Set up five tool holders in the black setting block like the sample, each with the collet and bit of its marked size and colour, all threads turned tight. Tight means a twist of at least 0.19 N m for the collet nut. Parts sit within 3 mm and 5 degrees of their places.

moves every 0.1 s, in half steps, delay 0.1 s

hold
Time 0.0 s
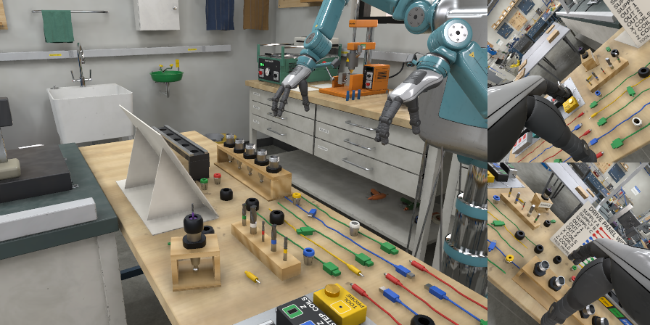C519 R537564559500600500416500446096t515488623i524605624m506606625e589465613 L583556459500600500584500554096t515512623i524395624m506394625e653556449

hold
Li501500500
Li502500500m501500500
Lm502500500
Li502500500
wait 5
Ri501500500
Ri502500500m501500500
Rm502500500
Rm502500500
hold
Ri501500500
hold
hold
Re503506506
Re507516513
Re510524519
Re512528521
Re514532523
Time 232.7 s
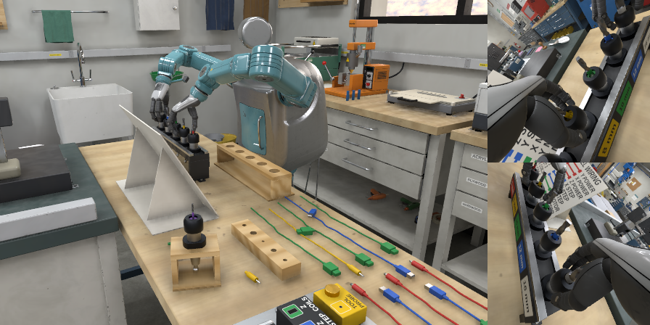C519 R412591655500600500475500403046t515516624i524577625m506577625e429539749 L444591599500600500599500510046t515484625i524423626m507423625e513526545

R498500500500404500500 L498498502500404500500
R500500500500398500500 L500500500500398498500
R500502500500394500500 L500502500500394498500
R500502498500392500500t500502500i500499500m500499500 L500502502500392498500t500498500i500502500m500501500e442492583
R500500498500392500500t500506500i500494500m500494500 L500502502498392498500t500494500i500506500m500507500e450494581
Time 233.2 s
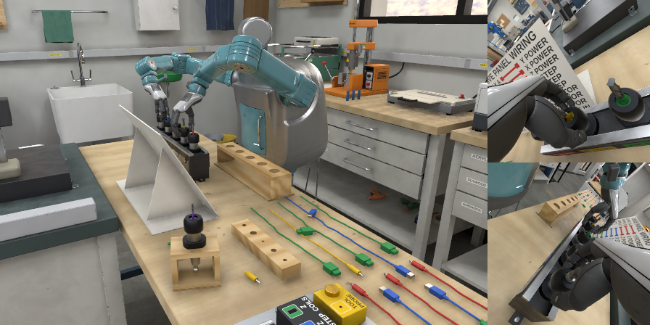C519 R412591655500600500568500426046t515516624i524577625m506577625e419546733 L444591599500600501546499589046t515484625i524423626m507423625e495521567

R500500498500394500500i500490500m500490500 L500500502498394500500m500510500
R500500498502424500500t500505500i500495500m500496500 L500500502500426500500t500495500i500506500m500505500
R498502500502466502500t500501500i500501500m500501500 L500500500500468500500t500499500i500502500m500501500
Rt500507499i499497499m500498499 Lt501489498i499505499m499505498
Rt501516496i499490498m500493498 Lt502481496i499508498m499509497
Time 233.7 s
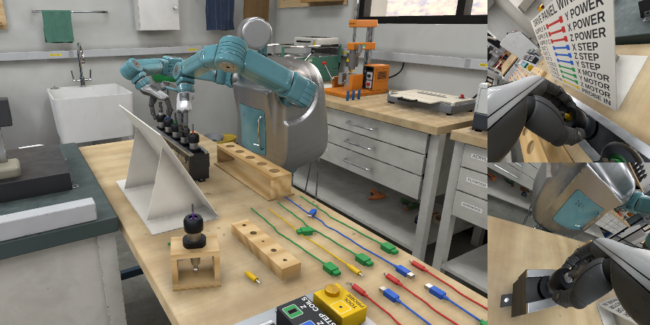C519 R412591654500600499598499481037t515521625i524573626m506572625e416547719 L444591599500600500484500599036t515480625i524429626m507428626e488523576

R500500500502532500500t502525493i499485497m500487496 L500502500500532500500i499509498
R500500500502574500500t503524493e514494566 L500500500500574500500t501481496i499510498m500511497e527482467
R500500502500600500500t503524493i498485497m500487496 L502500500500600500500t501479495i499511498m500511497
R500500502500608500500 L502500500500606500500t501476493i498512497m500512496
R500500502500608500500t504525493m499487496e537494590 L500502500500606500500t501474492i498513496m499513495e555498427
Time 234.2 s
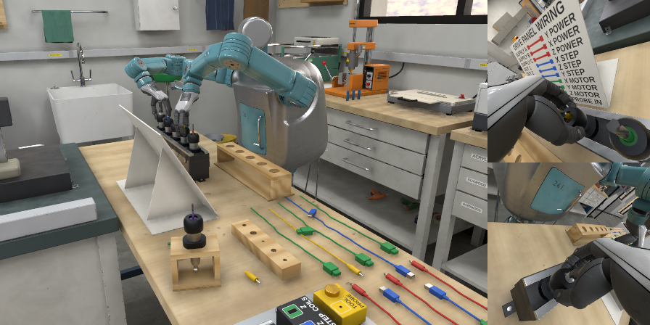C519 R412591655500600500581500441033t514524624i524571625m507571625e418546730 L444591599500600500528500596033t516478625i524430626m506429625e493520569

R502500502498608500500 L500502500500606500500t501475493i498512497m499512496
R502500502498604500500 L502500498500602500500t500476493
R500500500498596500500 L502500498500596498500e563526428
R502500500500590500500t504523493i498486496m500488496 L500502498502590498500t500477493
R502500500500590500500e513478513 L500502498502588500500
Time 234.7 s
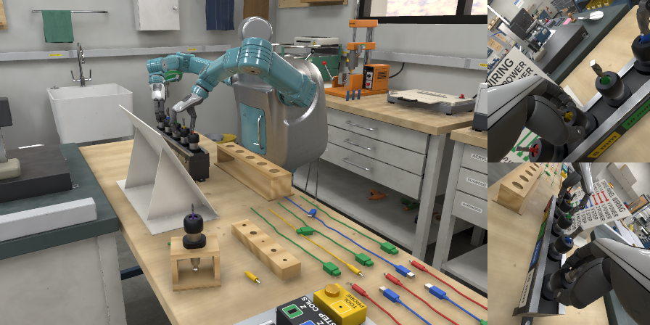C519 R412591655500600500500500400033t515524624i524571626m506570625e427544748 L444591599500600499594500534033t516477624i524430626m506429625e509523550

R502500498500590500500 L500500496502588500500t500478494i499512497
R502500498500586502500i499487497m500489496 L500500496500586500500e533534467
R502500498498584502500t504524493 L498502498500584500500
R502500498500584500500t504525493 L498502498502584500500t499478494m501511496
R500500498500584500500e479458430 L498500496502584498500
